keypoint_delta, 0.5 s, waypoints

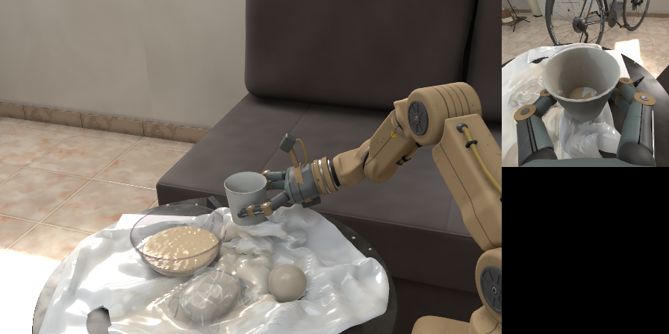R -26 539 892, -94 34 8, 9 0 100, 58, tips 0 -39 122, 10 33 123, -10 33 123. Camera 1164, -2 47 88, 100 4 0

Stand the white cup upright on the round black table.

R500480533501500516499500486t500512499i500491499m500491499
